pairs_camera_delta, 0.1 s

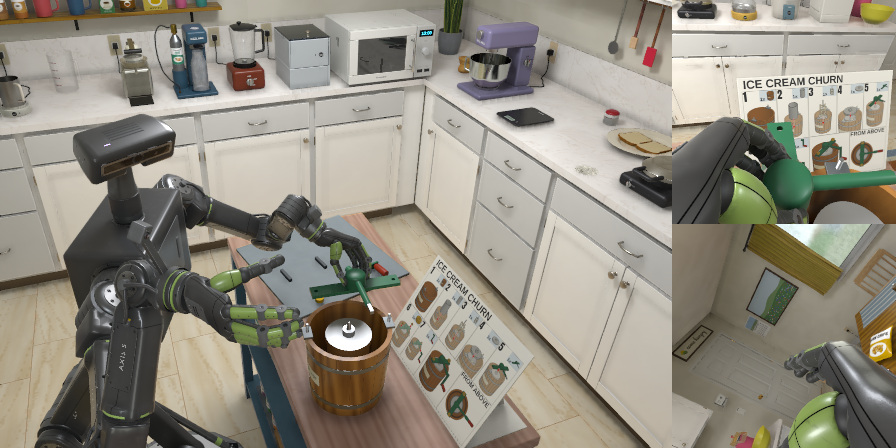R -71 86 780, 96 -24 12, 24 56 -79, 96, tips 15 -12 123, 21 106 124, 4 106 125, -13 107 122, -28 104 102. L 46 130 1410, 27 96 -8, -90 22 -38, 42, tips 15 -19 124, 21 -75 126, 4 -77 126, -13 -72 122, -28 -70 109. Base. Camera 1946, 1 -84 -54

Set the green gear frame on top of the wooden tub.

R: position x=+0 y=+0 z=+0 rotation rx=-0.1 ry=+0.0 rz=-0.1 | L: position x=-5 y=+7 z=-54 rotation rx=+0.0 ry=+2.0 rz=+1.4 grip=-15 thumb thumb_x=+4 thumb_y=-34 thumb_z=-11 index index_x=-1 index_y=+22 index_z=-6 middle middle_x=+0 middle_y=+15 middle_z=-4 ring ring_x=+1 ring_y=+2 ring_z=+0 little little_x=+0 little_y=+0 little_z=+0 | base forward=+0 left=+0 turn_left=+0.0
